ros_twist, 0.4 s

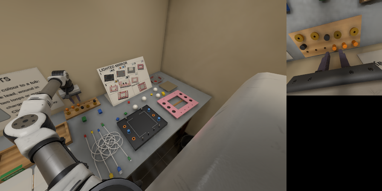R 961 14 70, 16 0 -99, -2 100 0, 29. Base. Head -38 40. Camera 237 -52 573, 60 -47 -65, -62 -79 0

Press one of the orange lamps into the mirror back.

twist: {linear: {x: 0.002, y: 0.002, z: -0.013}, angular: {x: 0.00, y: 0.00, z: 0.00}}
gripper: {position: 0.029}
cmd_vel: {linear: {x: 0.000, y: 0.000}, angular: {z: 0.000}}
head: {pan: 0.00, tilt: 0.00}
